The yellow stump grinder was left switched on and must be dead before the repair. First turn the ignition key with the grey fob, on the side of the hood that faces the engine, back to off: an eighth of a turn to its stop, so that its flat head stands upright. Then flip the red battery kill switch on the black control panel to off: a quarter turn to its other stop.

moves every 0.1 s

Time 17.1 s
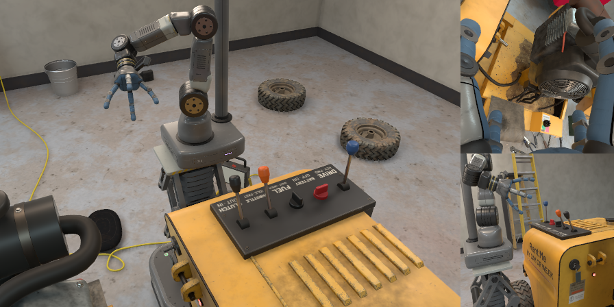C536 R429641517520541411403497477126t500427623i572500623m500572623r428500623e482599574

R499499500t500501500i499500500m500499500r501500500
R499501498500498500500t500512500i488500500m500488500r512500500
R499504496500496500500
R498507491501492501500t500510499i490500499m500490499r510500499
R497511486501487502500t500507499i490500499m500490499r510500499
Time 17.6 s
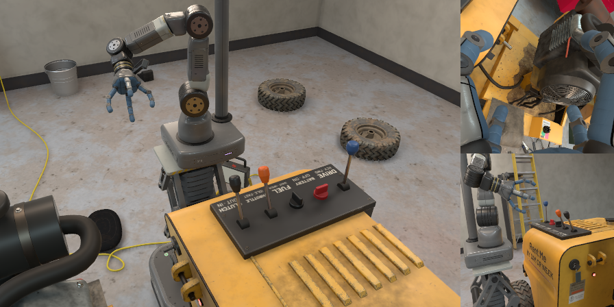C536 R428644514528542414405497468106t500440623i559500623m500559623r441500623e477598574

R497516483501484503500t500506500i489500500m500489500r511500500
R497518481500483504500t500505500i488500500m500488500r512500500
R498518480499483505500t500506500i488500500m500488500r512500500
R498518481499483506500t500507500i488500500m500488500r512500500
R498518481498483506500t500508500i488500500m500488500r512500500
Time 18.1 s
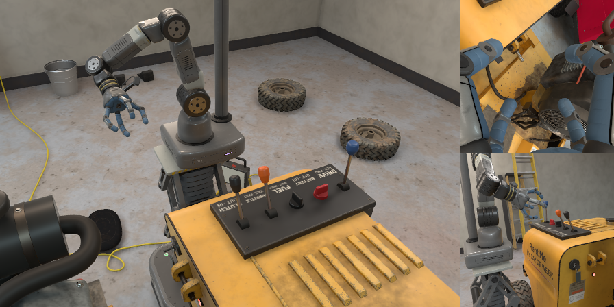C536 R427654504550545426422489439078t500450623i542500623m500542623r458500623e458600568

R499518481498484507500t500508500i489500500m500489500r511500500
R499519481497484507500t500509500i495500500m500495500r505500500
R499519481496484507500t500512500i496500500m500496500r504500500
R499519481495485508500t500501500i497500500m500497500r503500500
R500519481495485508500t500510498i481500495m500481495r519500495
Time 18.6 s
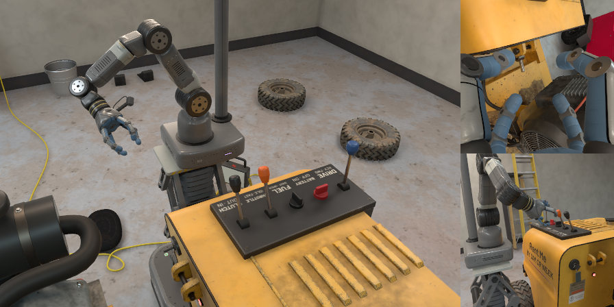C536 R427665494564549441446474420058t500461623i533500623m500533623r467500623e444605558

R500519482495485508500t500505500i499500500m500499500r501500500
R500519482494485508500t500514497i486500495m500486495r514500495
R500520482494485508500t500500501i508500502m500508502r492500502
R501520483494486508500t500498501
R501520483493486508500
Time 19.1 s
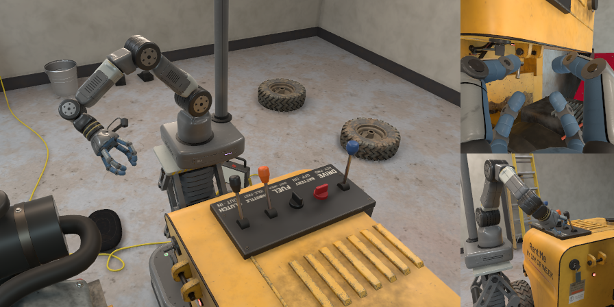C536 R427676484571554456476459412048t500468623i530500623m500530623r470500623e435614546

R501520483492485508500
R501520484493486508500
R502520484493486507500
R503521485492486507500
R503521485491486507500
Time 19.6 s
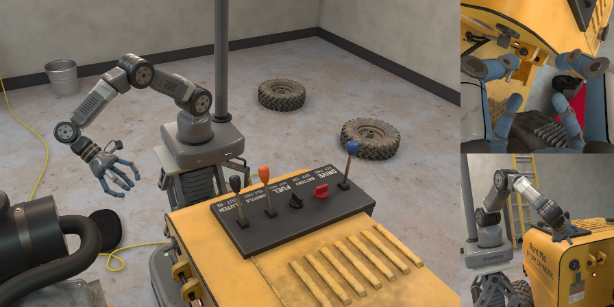C536 R428688475574559468507446416052t500468623i532500623m500532623r468500623e431625536

R503521485491486507500
R503522486492486507500
R504522487492486507500
R505522487491485507500
R505522487491486507500
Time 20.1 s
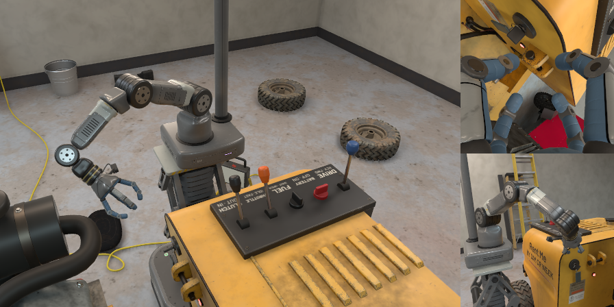C536 R429701467573565479537437432052t500468623i532500623m500532623r468500623e430637526

R505523488491486506500
R506524490492485506500
R507525491492485506500
R508524492491485505500
R508525493491485505500
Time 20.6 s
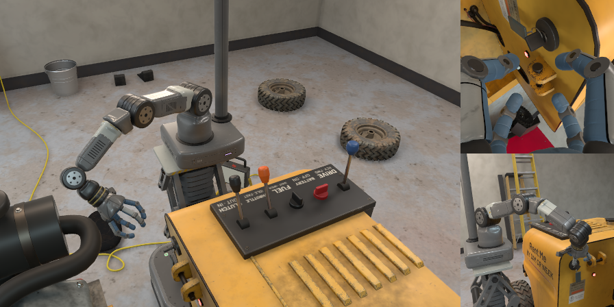C536 R432714462570570488558433454052t500468623i532500623m500532623r468500623e431650519

R509524495493486504500
R509521497494487503500
R507515499495490503500
R504510500497494502500
R503504500498497501500
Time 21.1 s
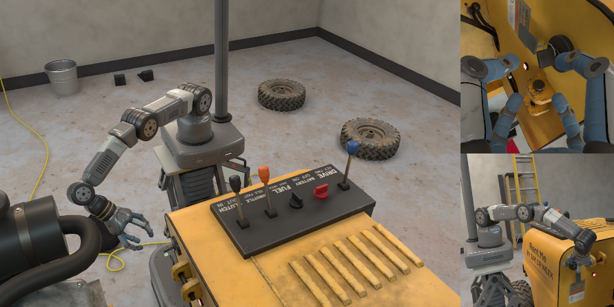C536 R436725459568574496571434475052t500468623i532500623m500532623r468500623e433659515

R501501501
hold
hold
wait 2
R500498501
R500497502
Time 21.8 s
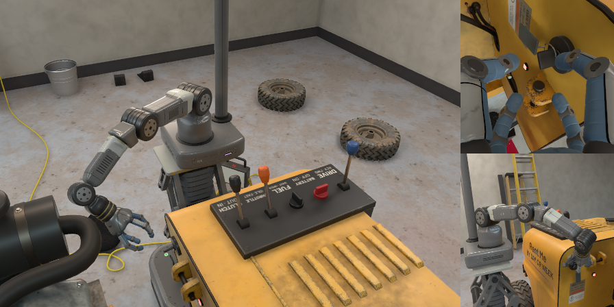C536 R436725460567574496571434475052t500468623i532500623m500532623r468500623e433659515

hold
hold
R501499500
R504502499502500503500
R507506498503500507500
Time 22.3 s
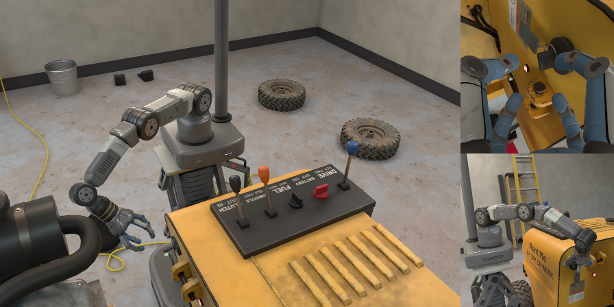C536 R437726459565576497573437474052t500468623i532500623m500532623r468500623e434658515

R512510496505500512500
R516513494507501515500
R518514493507501516500
R517514493507500516500
R517514497507500513500
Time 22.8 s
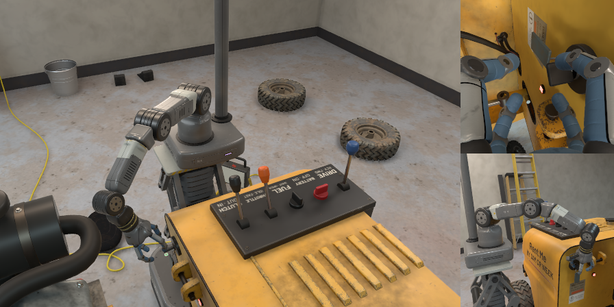C536 R445734455543590508586462466052t500468623i532500623m500533623r468500623e444656510

R515512501506500509500
R510507503504500505500
R506503503502500502500
R503501502501500500500
hold
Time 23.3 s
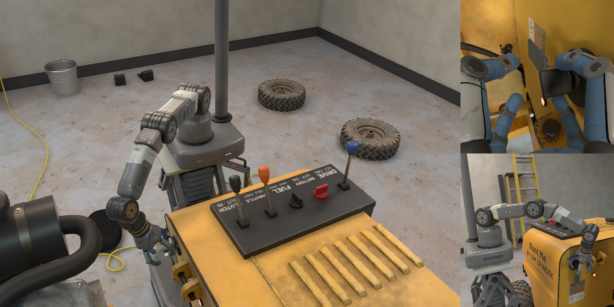C536 R449737456537592513588470464052t500468623i532500623m500533623r468500623e449658508

hold
hold
Ri491500502m500491502
hold
Ri489500501m500489501
Ri486500498m500486498
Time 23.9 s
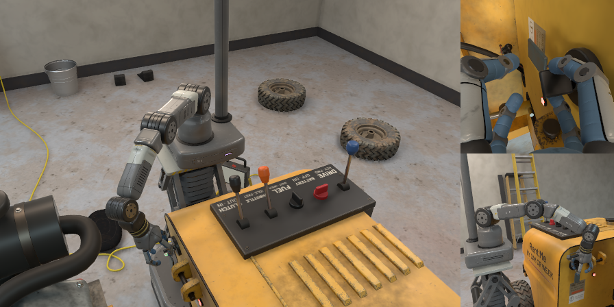C536 R449737456537592513588470464043t500468623i523500625m500524625r468500623e449658508

hold
Ri488500497m500485496
Ri484500495m500484495
hold
hold
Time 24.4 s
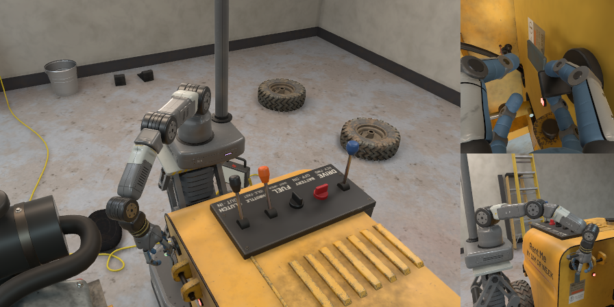C536 R450737456537592514588470464039t500468623i520500626m500520626r468500623e449658508

R499499501497500498500
R499499501493501495500
R498500502489502492500
R498500502486502491500
R498499502484502490500
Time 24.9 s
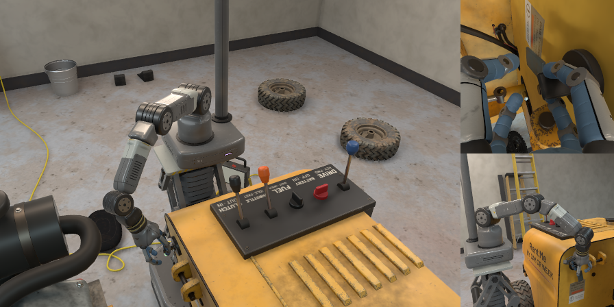C536 R450738456547588497583454469034t500468623i517500626m500515624r468500623e446651510

R498498502484502490500m500491497
R497498502485502490500m501493497
R497498502485501490500m501493497
R498499502484501490500m501492497
R498499502484501490500m501492497
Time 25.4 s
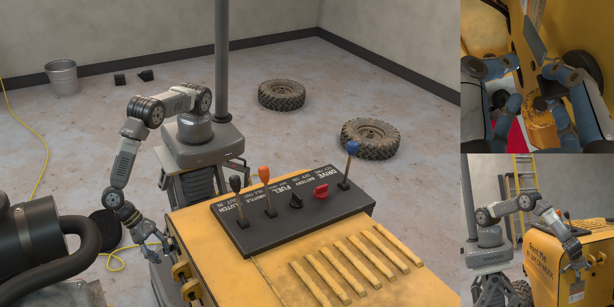C536 R450738456561574471573433484034t500468623i516500625m500514624r468500623e439648514

R498498502484501490500m501493497
R498499501484501490500
R499499501485501491500m500490495
R499499502487501492500i486500494m499488494
R499498502491501495500m499488495
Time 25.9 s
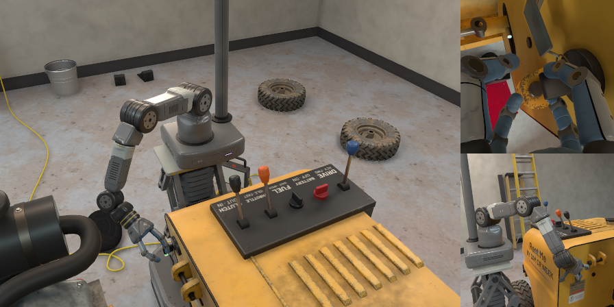C536 R449738456570555454562422501037t500468623i518500625m500518626r468500623e433653516

R499498502495500497500m499487494
Rm499486494
R499498502498500498500
R499498503497500498500
hold
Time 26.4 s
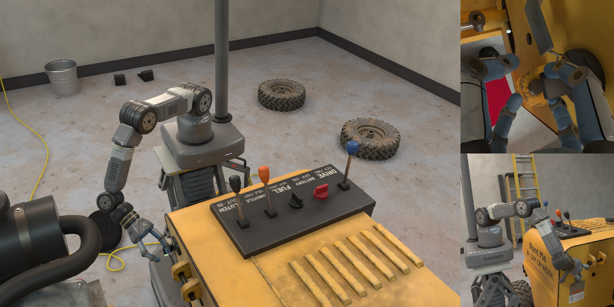C536 R449738456570552452561421503038t500468623i519500625m500519626r468500623e433654517

hold
R496498501498500499500i489500496m500489495
R491497500497501499500i496500499m500496499
R482493498496503500500t500499500i501500500m500501500r499500500
R474486497496504502500i500500499m500501499
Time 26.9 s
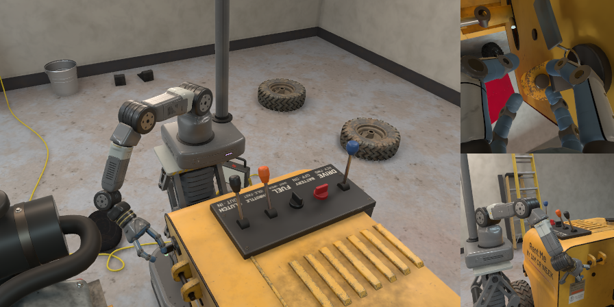C536 R445736455569551448562421504041t500467623i520500626m500522627r467500623e431654517

R478470501500505504500t500503500m500499499r503500500
R489456506505505506500t500505500i506500499m500505498r505500500
R496448508508506508500i510500499m500510498
R498446509509508510500i508500499m500508498
R498447509507509510500t500501500i504500499m500504498
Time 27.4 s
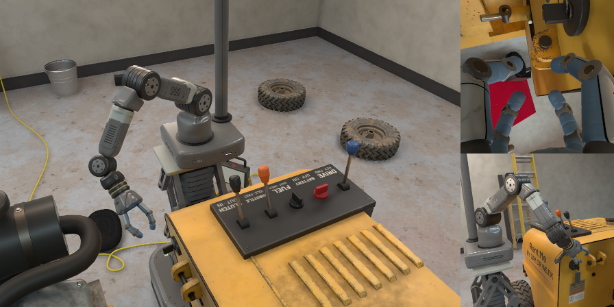C536 R439712458553566447572432486043t500472623i528500624m500528624r472500623e436630526

R499448510505509510500m500501499
R505448512504508509500
R512450514503507509500
R520455516502506508500
R528460518501505506500
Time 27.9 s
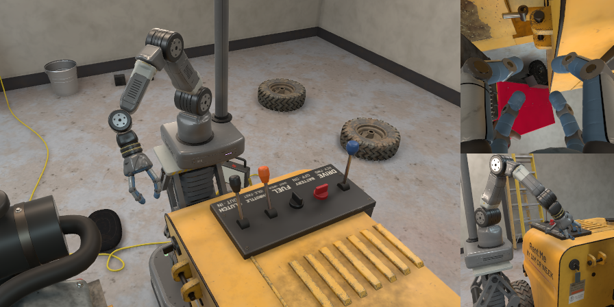C536 R445686465533577445579445471043t500472623i528500623m500528623r472500623e453607544

R535466520501503504500
R539472521501501504500
R542477521501499503500
R543482520501498502500
R544486520501497501500
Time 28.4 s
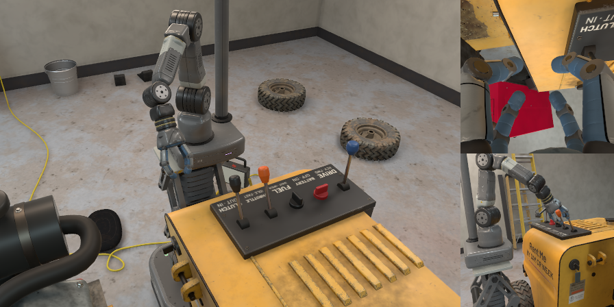C536 R468674476528579446582451470043t500472623i528500623m500528623r472500623e468599564

R546488520501496500500
R546490520502495499500
R546492520502494499500
R547493519502493499500
R548494518503492499500
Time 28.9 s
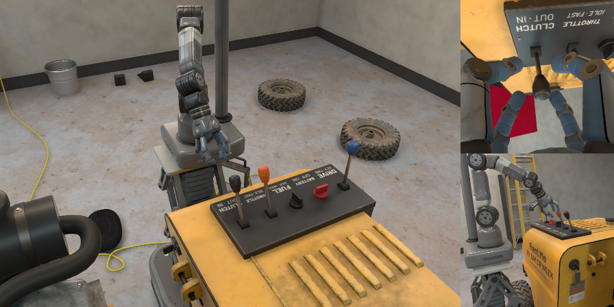C536 R495669486534581452584451477043t500472623i528500623m500528623r472500623e471598576

R548495517503492499500
R548496515504492499500
R549497513504493500500
R549499511505493500500
R550500509505494500500
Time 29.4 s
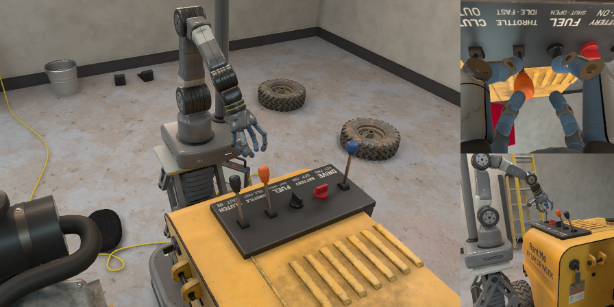C536 R522668493539584463587453485043t500472623i528500623m500528623r472500623e471598573

R551502506505495501500
R551505503505497502500
R551507500505498503500
R550509496504500503500
R548511493503502502500
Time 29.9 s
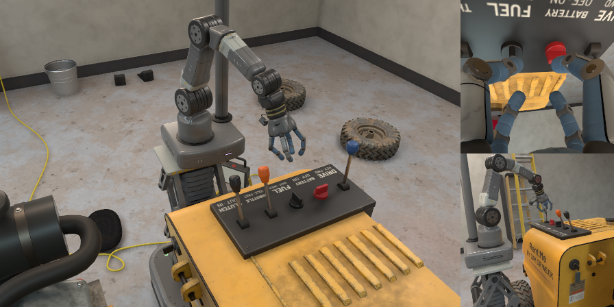C536 R551673492535589472590459484043t500472623i528500623m500528623r472500623e484601558

R543512491503504502500
R535512490502505502500
R523509492501504501500
R513504495500502500500
R504500498
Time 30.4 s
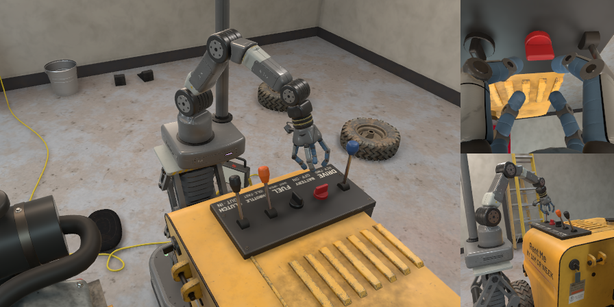C536 R566678488531591472590463477043t500472623i528500623m500528623r472500623e498609548

hold
R498499500
hold
hold
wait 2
R497498500
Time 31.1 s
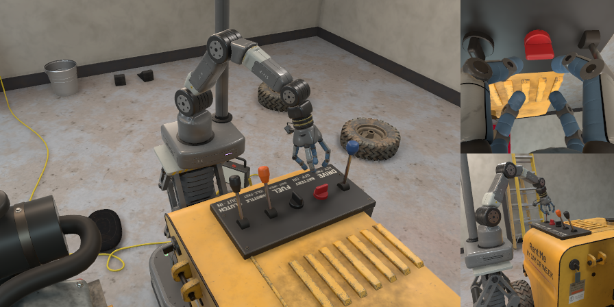C536 R566678488531591472590462477043t500472623i528500623m500528623r472500623e499609548

hold
hold
hold
R501506499501501501500
R505514496502501502500
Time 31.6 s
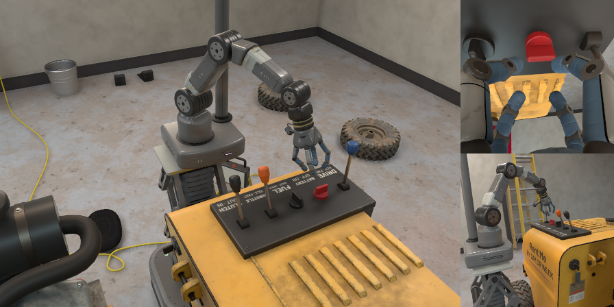C536 R566680487530591473590463476043t500472623i528500623m500528623r472500623e499610547

R509520493503501502500
R510523493503501503500
R509522494502501502500
R507519495501500501500
R504515496501500500500
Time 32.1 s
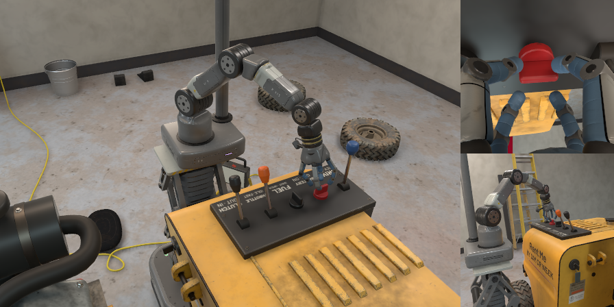C536 R571692483526594477591468474043t500472623i528500623m500528623r472500623e507618541

R502513497
R501508498
R500504499
hold
hold
hold
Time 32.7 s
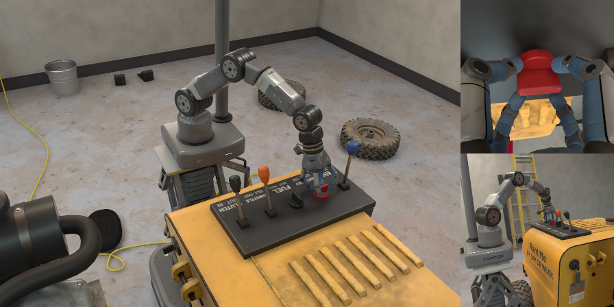C536 R572696482526594477591468473043t500472623i528500623m500528623r472500623e509621539

Rt500512500i488500500m500488500r512500500
Rt500505499i493500498m500492498r507500498
Rt500517492i476500488m500475488r524500488
Rt500501500i495500500m500495500r505500500
Rt500496502i501500503m500504502r495500503
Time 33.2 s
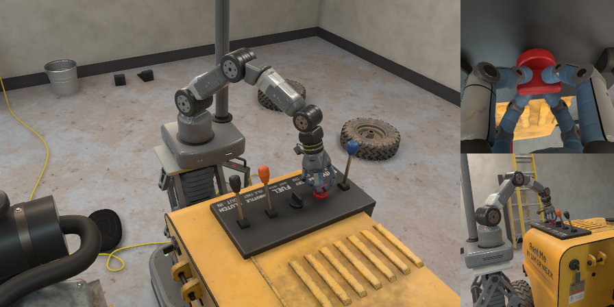C536 R572695482526594477591468473022t500483621i515500621m500518622r483500622e509621539

Rt500504499i492500497m500488495r510500496
Rt500520488i474500482m500471480r528500481
Rt500529478i464500466m500461464r538500465
Ri463500464m500461463r537500464
Rt500524481r536500465
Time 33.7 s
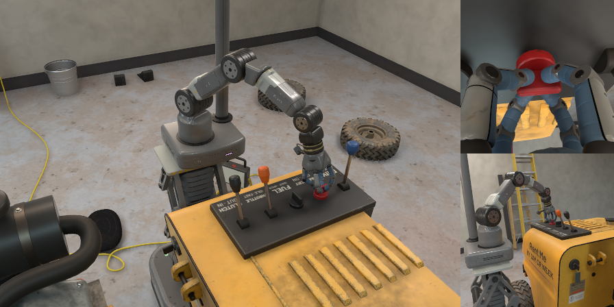C536 R572696482526594478591468473015t500487619i514500620m500515621r486500620e509621539

Rt500523483
hold
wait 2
R498498501497496501500
R498498501495488503500
R498498501492477505500
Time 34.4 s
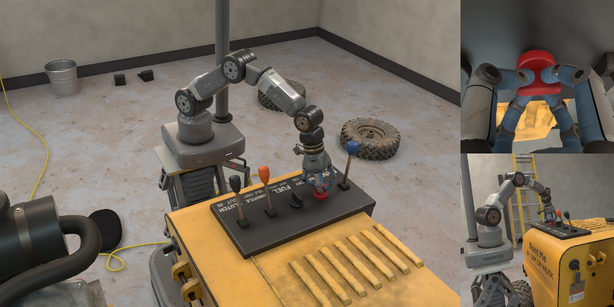C536 R572696482525594478594470481015t500487619i514500620m500515621r486500621e509621538

R498498501489467507500i464501466
R498498501488466507500
R499498501490474505500t500521484i465501467m500462464r537501463
R499498501492481504500t500520485i466501469
R499499501493483503500i466501469r538501461
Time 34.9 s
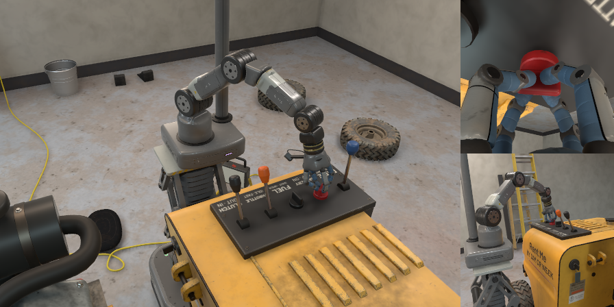C536 R572696482525594478593483532014t500489618i513500619m500516621r485500622e510621538

R499499501493483502500
R499499502493483502500t500519486i466501470r538501461
R499499502491477504500i466501470r538501460
R499499502488466507500i466502471r538501460
R499499502487462508500i466502471r538501460
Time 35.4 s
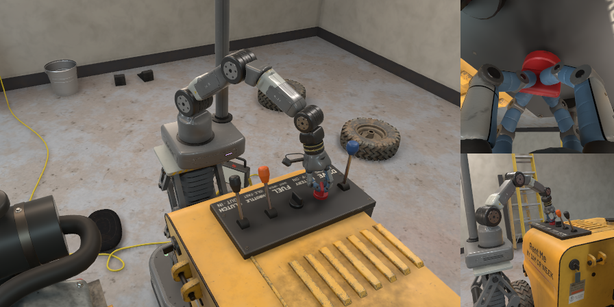C536 R572696482525594479572496569013t500489618i513500619m500515620r485500622e509621538

R498499502488466507500t500518487i466502471r538502460
R498499502490472505500i466502471r538502460
R498499502492478503500i466502471m500463466r538502460
R497499502494482502500t500519486i466502471r537502460
R497500502495486502500i466502471r537502460
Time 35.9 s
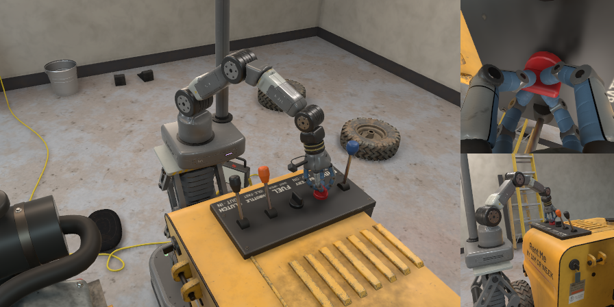C536 R573695482525594478531513594013t500489619i513500619m500515620r486500621e509621538

R497500502495489502500i466502471r536502461
R498498501500500500500t500522482i466500469m500464467r534500466
hold
hold
hold
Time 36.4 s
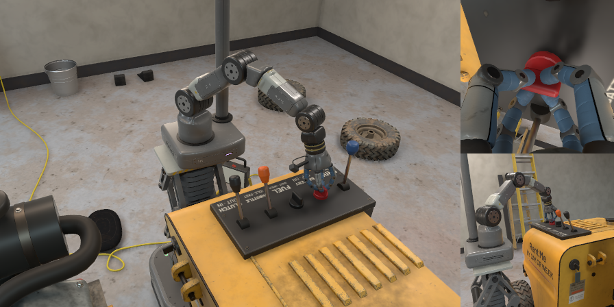C536 R573695482524595479529514595013t500488619i513500619m500514620r487500621e510622538

hold
R498498501500500500500
hold
Rr535500465
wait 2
Rt500513491i478500485m500476484r523500483
Rt500501499i497500499m500497499r503500499
Rt500498500i502500500m500502500r498500500
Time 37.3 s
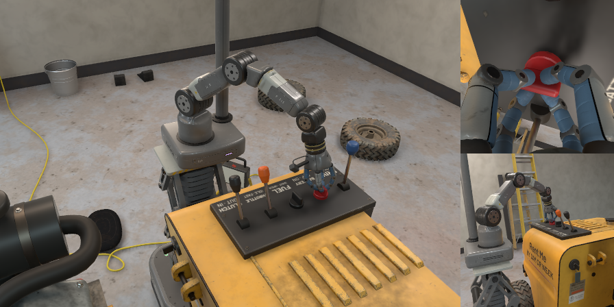C536 R573695482524595479529513595014t500487619i513500619m500515620r486500621e510622538

Rt500496500i504500500m500504500r497500500
Rt500493501i508500501m500507501r492500500
Rt500489503i511500503m500510503r489500501
Rt500490503m500511503r490500501
Rt500494502m500506502r494500501
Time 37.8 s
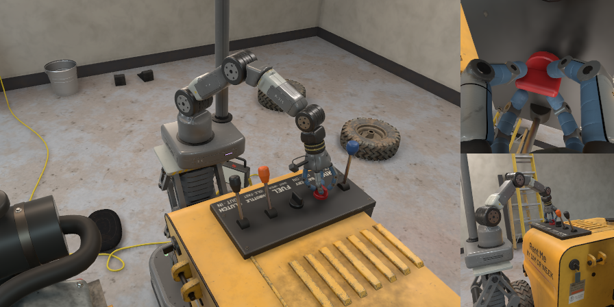C536 R572695482524595479529514595036t500476622i523500622m500525623r475500622e510622538

R499498501i503500501m500502501r498500501
R498496501499499499500
R496492502
R494485504
R492478507499500499500
